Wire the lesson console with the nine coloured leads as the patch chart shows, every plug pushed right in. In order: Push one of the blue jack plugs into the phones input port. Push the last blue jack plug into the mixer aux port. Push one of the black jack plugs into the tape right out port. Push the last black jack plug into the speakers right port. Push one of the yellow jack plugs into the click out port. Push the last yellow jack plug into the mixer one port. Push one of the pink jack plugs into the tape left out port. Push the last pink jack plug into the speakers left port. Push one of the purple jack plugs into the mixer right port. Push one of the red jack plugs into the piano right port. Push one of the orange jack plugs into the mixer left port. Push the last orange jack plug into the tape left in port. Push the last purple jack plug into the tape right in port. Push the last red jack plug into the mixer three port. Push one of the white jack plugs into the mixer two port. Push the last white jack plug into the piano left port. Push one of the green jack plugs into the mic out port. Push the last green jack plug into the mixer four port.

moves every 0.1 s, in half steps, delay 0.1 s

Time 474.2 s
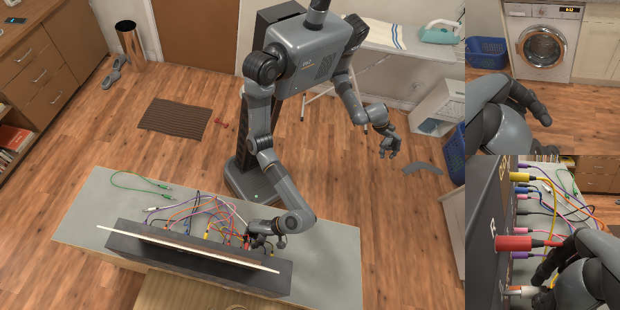C558 R526743300482587454419513557000t514537623i525558625m506544567r487542559e533708393 L678731397498583444403485481012t517473623i525434625m506456575r487460567e638709505

R499502483m500500502r500499502
hold
hold
hold
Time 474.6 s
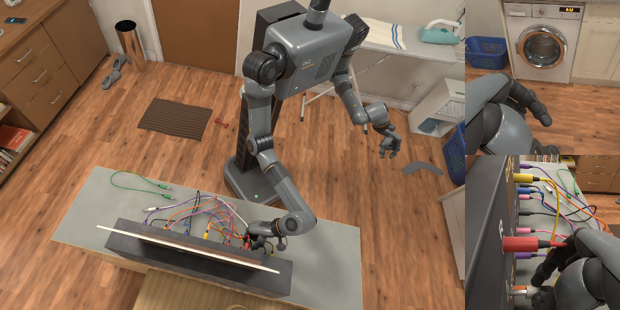C558 R526743299482587454419514557000t514538623i524558625m506544569r487541561e534708392 L677731397498583444403485481012t517473623i525434625m506456575r487460567e638709505

R500502496
R500502500m500500501r500500501
Rt503501500i500496499m500500502r500500502
Rt502496501i500501500m500500504r500500504
R501502498t502493501i500504500m500500505r500500504
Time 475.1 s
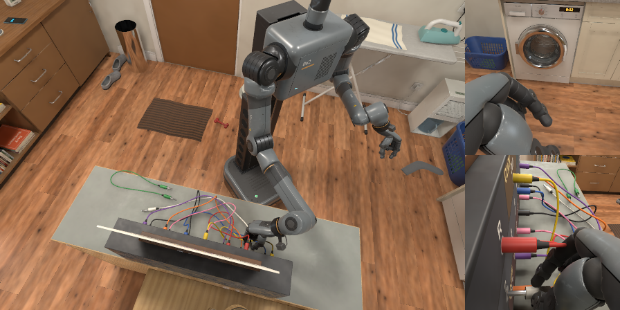C558 R526743299482587454419514556000t515537623i524558625m506544570r487541563e533708393 L677731396498583444403485481012t517473623i525434625m506456575r487460567e638709505

hold
Rt501495500i500504500r500500502
Rt500498500
hold
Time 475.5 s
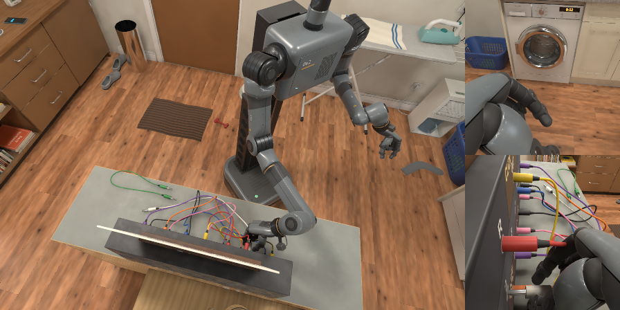C558 R526743299482587454419513556006t517531624i525563625m506544575r487541567e533708393 L677731396498583444403485481012t517473623i525434625m506456575r487460567e638709505

hold
R500500504497500498500
R501502510493500496500
R502504516492500495500i500499501e488512526
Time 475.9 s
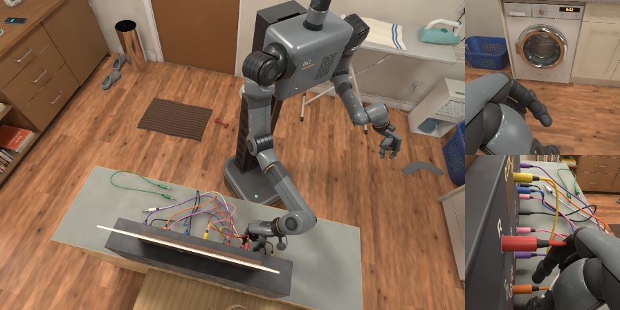C558 R527743299483586452419516556007t517530624i525563625m506544575r487541567e533709395 L678731396498583444403485481012t517473623i525434625m506456575r487460567e638709505

R501504520490502494500
R499504516490502494500i500499500
R501506510493502496500
hold
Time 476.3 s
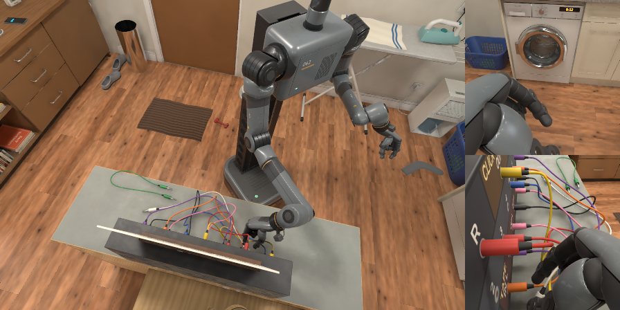C558 R527744303487583446420523555006t517530624i525562625m506544575r487541567e531711400 L677731396498583444403485481012t517473623i525434625m506456575r487460567e638709505

hold
hold
Rt500506500i499495500
hold
